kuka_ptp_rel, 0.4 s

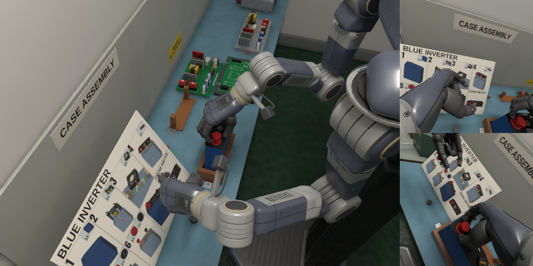R joints -25 6 -21 112 -8 -82 15, 359 50 201, 0 0 -100, 86 51 0, 33, tips 15 23 124, 24 71 125, 6 71 125, -10 40 66, -22 39 59. L joints 43 -4 -1 115 55 -87 0, 406 234 251, 20 -74 -65, -96 -26 0, 32, tips 15 -14 124, 15 -79 126, 6 -44 74, -10 -40 66, -22 -39 60. Torso joints 687. Base. Camera 253 622 950, 16 -59 -79, -96 -29 2

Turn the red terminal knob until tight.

R: PTP_REL {A1 0.98, A2 -0.14, A3 0.78, A4 0.11, A5 3.09, A6 0.64, A7 -4.64}
R: GRIP(31.8)
R: SET_thumb({thumb_x 0.1, thumb_y 1.9, thumb_z 0.0})
R: SET_index({index_x 0.0, index_y -2.1, index_z 0.0})
R: SET_middle({middle_x 0.0, middle_y -1.9, middle_z 0.0})
L: PTP_REL {A1 0.00, A2 -0.06, A3 0.01, A4 0.08, A5 0.00, A6 -0.01, A7 0.00}
L: GRIP(32.4)
